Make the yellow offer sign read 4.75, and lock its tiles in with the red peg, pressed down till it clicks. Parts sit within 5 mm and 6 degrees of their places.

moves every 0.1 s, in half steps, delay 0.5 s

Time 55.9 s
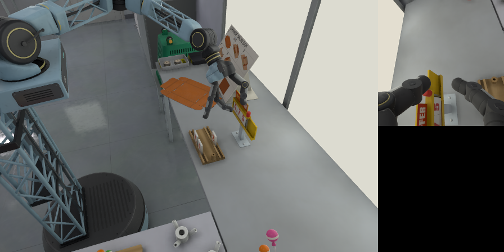C543 R539647438543568441410540482032t500471676i530623658m500527678r470625657e418573545

hold
hold
hold
hold
hold
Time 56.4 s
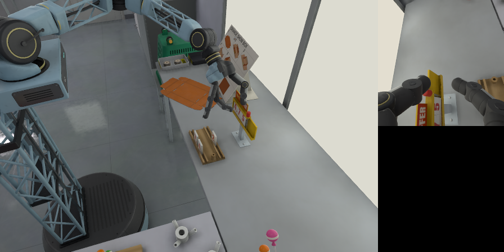C543 R539647438543568441410540482032t500471676i530623658m500527678r470625657e418573545

hold
hold
hold
hold
hold
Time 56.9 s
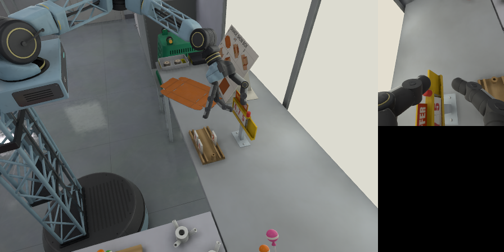C543 R539647438543568441410540482032t500471676i530623658m500527678r470625657e418573545

done
